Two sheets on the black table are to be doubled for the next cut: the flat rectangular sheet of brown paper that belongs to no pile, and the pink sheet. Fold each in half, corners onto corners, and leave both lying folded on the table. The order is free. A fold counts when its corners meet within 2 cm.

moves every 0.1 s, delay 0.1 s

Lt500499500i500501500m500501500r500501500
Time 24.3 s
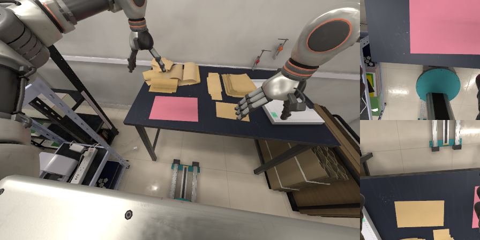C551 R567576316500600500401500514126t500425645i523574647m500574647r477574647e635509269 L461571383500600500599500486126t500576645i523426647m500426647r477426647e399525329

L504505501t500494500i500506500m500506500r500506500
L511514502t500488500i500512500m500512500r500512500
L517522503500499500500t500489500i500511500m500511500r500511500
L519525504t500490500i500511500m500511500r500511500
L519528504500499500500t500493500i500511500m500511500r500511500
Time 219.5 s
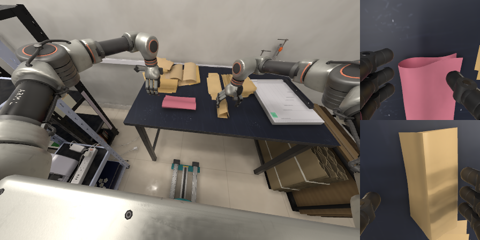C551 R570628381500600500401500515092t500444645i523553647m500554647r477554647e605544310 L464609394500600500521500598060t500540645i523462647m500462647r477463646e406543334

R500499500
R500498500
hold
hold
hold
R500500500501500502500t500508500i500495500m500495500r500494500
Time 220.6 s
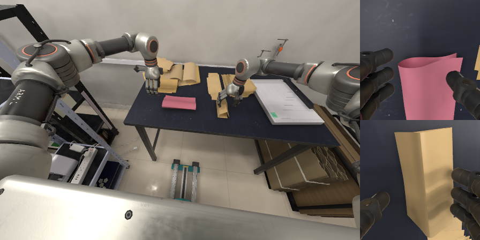C551 R570627381492600501401492515068t500456645i523542647m500542647r477542647e608545308 L464609394500600500521500598060t500540645i523462647m500462647r477463646e406543334

R499501500501499507500t500505500i500488500m500488500r500488500
R499500501501499506500t500510500i500494500m500490500r500490500
R499500501501500506500t500512500i500495500m500495500r500495500
R498500500501500506500t500512500i500496500m500496500r500496500
R499500500501500504500t500503499
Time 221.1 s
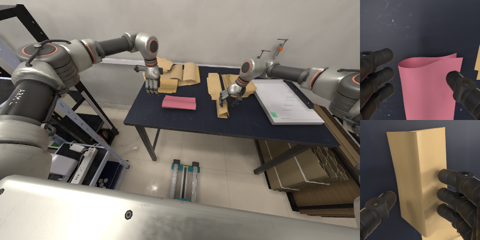C551 R569627381479598503403478514042t500466645i523528647m500526647r477526647e613549305 L464609394500600500521500598060t500540645i523462647m500462647r477463646e406543334

Rt500512497i500491498m500491498r500492498
R500500500t500504500i500499500m500499500r500499500
Rt500508498i500496499m500496499r500496499
Rt500499501i500503501m500503501r500503501
Rt500499501
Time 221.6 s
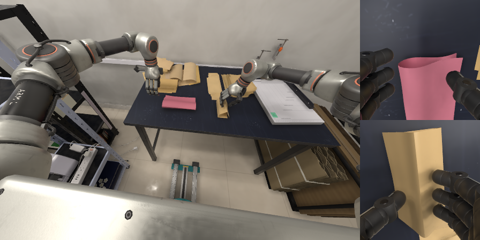C551 R569627381477597504404476514028t500476644i523522646m500521646r477521646e614550305 L464609394500600500521500598060t500540645i523462647m500462647r477463646e406543334

hold
Rm500502500
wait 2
R499502500t500505500i500495500m500495500r500495500
R499503499499500500500m500495500
R499502499i500494500m500495500r500495500
Rt500505500i500495500m500495500r500495500
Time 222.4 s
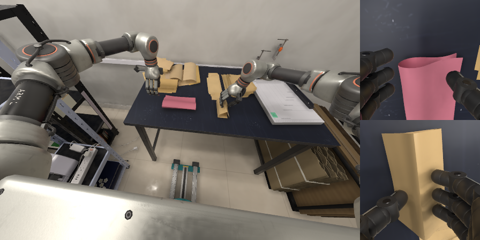C551 R568628381477597503404476514025t500478645i523520647m500520647r477520647e613550305 L464609394500600500521500598060t500540645i523462647m500462647r477463646e406543334

Rt500501500i500499500m500499500r500499500
Rt500502500i500499500m500499500r500499500
Rt500502500i500498500m500498500r500498500
Rm500499500r500498500
Rm500499500
hold
Rt500503499i500498499m500498499r500498499
hold
Rt500503499i500498499
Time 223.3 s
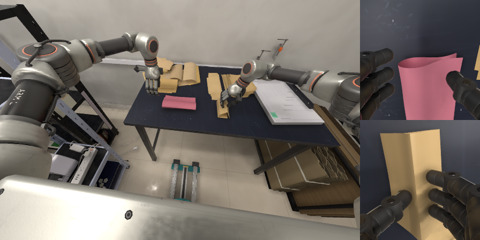C551 R568628381477597503404476514016t500482644i523515646m500516646r477515646e613550305 L464609394500600500521500598060t500540645i523462647m500462647r477463646e406543334

hold
Rm500499500
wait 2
R500500501500500501500t500503499i500498500m500498500r500498500
R500500501500500500500t500504499
R499498501500500496500i500498500r500498500
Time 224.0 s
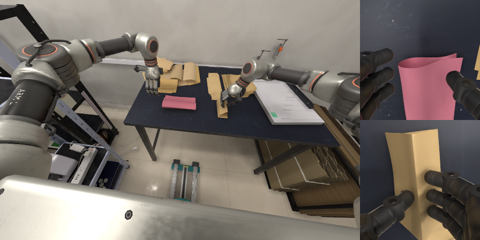C551 R568628381476597503404476514012t500485644i523514646m500514646r477514646e613550305 L464609394500600500521500598060t500540645i523462647m500462647r477463646e406543334

R496496501499499492500t500503499i500498499r500498499
R493494500498499488500i500498500m500498500r500498500
R491493501498500485500t500502500r500498500
R489493502498500483500i500498500e467480515
R488494502498500481500
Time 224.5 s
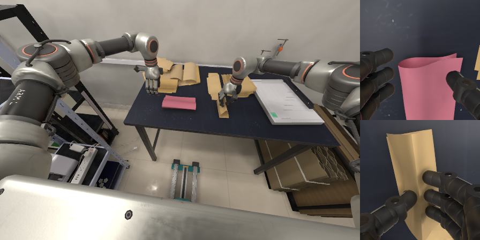C551 R565625382499600500401499514006t500488643i523512646m500512646r477512646e602542311 L464609394500600500521500598060t500540645i523462647m500462647r477463646e406543334

R487495502497501481500
R487497502497500481500t500499500
R487499501498500482500e461504512
R489499501498500484500t500498501i500500501m500501501
R494500501499500491500
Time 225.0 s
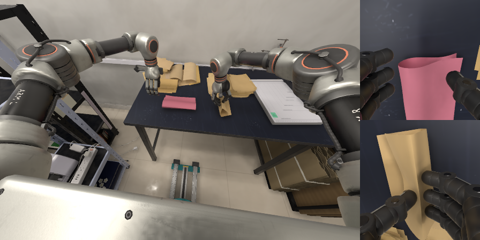C551 R559623382532594495406533513007t500487644i523511646m500512646r477512646e581541318 L464609394500600500521500598060t500540645i523462647m500462647r477463646e406543334

R497500501500500497500
hold
hold
hold
hold
R501503499500500502500
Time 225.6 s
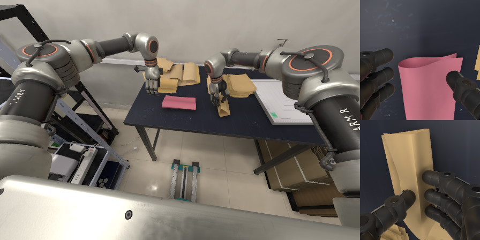C551 R558623383535594495407535513009t500486644i523512647m500513647r477512646e579541318 L464609394500600500521500598060t500540645i523462647m500462647r477463646e406544334

R503506498501500505500
R505508499501500509500
R505509499501500511500
R506509499501500511500
R506509499502500510500
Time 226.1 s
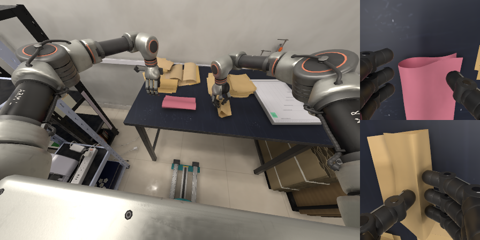C551 R560627382522597497403522514009t500486644i523512647m500513647r477512646e586543317 L464609394500600500521500598060t500540645i523462647m500462647r477463646e406543334

R503505500501500507500
hold
hold
hold
hold
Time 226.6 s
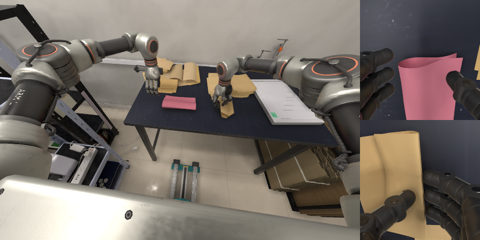C551 R561629382514599498402514514009t500486644i523512647m500513647r477512646e592544315 L464609394500600500521500598060t500540645i523462647m500462647r477463646e406543334

R502497500
R503493500501500500500
R503490499
R504490499
R504492500
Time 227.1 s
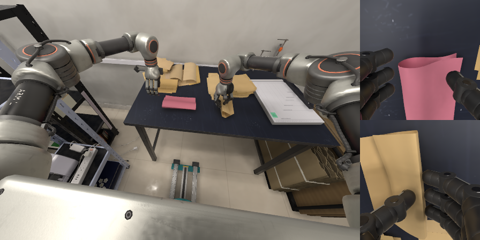C551 R563625382514599499402514514009t500486644i523511647m500513647r477512646e594542314 L464609394500600500521500598060t500540645i523462647m500462647r477463646e406544335

R503494500
hold
hold
hold
R502501500500500507500
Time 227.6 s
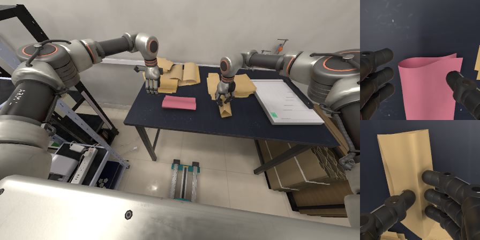C551 R563624382514599499402514514009t500486644i523511647m500513647r477512646e595541314 L464609394500600500521500598060t500540645i523462647m500462647r477463646e406544334

R504503500501500515500
R506505499502500518500
R506506499502500517500
R504507499502500516500
R503508500502500513500
